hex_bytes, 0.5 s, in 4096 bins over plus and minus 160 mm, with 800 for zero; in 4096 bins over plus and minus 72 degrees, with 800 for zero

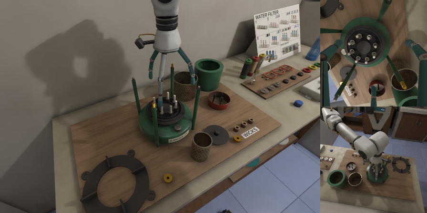R 13 345 466, 0 100 0, 29 0 96, 175, tips 0 -96 200, 83 48 199, -83 48 200. Camera 1322, -3 69 72, 100 5 0

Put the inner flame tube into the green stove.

64664859D80280177D3E88009108027067728038F176F803
